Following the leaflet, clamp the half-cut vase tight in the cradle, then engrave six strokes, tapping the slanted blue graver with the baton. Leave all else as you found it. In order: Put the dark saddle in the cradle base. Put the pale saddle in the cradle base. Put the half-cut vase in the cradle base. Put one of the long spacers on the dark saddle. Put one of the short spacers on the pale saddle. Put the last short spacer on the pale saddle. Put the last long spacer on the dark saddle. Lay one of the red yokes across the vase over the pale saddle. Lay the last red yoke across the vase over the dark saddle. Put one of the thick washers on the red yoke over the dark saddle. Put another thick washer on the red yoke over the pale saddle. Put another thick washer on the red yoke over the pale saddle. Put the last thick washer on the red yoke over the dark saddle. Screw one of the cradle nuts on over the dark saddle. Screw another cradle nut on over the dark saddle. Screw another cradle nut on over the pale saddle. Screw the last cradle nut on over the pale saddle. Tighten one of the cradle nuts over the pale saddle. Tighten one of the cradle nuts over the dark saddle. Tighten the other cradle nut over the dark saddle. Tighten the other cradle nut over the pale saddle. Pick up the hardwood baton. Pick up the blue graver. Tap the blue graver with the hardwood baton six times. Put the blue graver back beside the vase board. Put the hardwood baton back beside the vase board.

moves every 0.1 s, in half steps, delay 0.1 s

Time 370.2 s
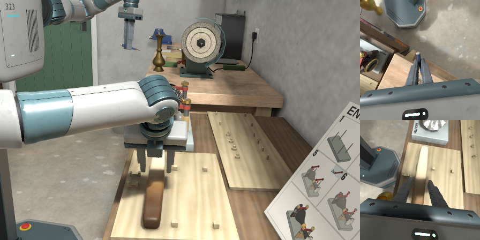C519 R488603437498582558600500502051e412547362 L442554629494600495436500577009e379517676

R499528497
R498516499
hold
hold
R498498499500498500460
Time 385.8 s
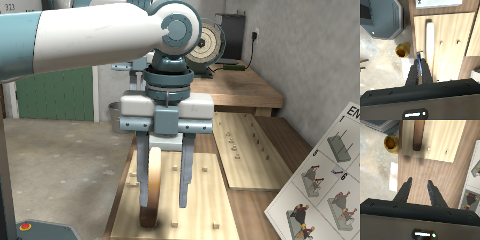C519 R495579366500600500600500502050e411522356 L475583444498599488600503507009e481517539

L500620456493512496500e484572465
L499608464493510496500
L499594472496508494500
L499570485497504497500
L499552496
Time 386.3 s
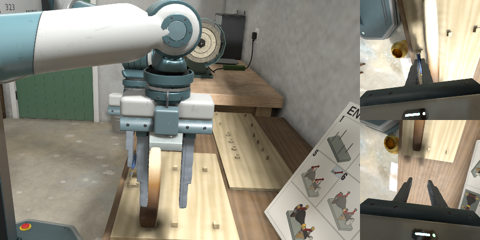C519 R495579366500600500600500502050e411522356 L475603437500599485600500501009e478530533

L499536502
L499526504498500499510
L499516504
hold
hold
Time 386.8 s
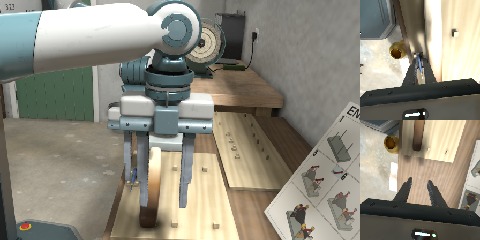C519 R495579366500600500600500502050e411522356 L475609437500599484600500501019e477534533

L497498501
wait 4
R499496504 L499496504
hold
hold
L499480504
L499458504
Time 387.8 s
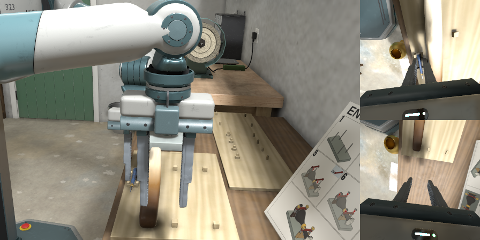C519 R496579367500600500600500502050e411522356 L475608438500599484600500501019e478533534

L499424502
L498400506500500500531
L497384516e512428508
L498382531
L496386543
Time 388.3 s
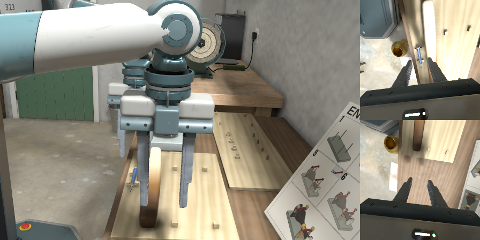C519 R495579367500600501600500502050e411522356 L475586441500599483600500501050e480521536

L498392550
L497406547
L496422543
L496442532502500501500
L496458524
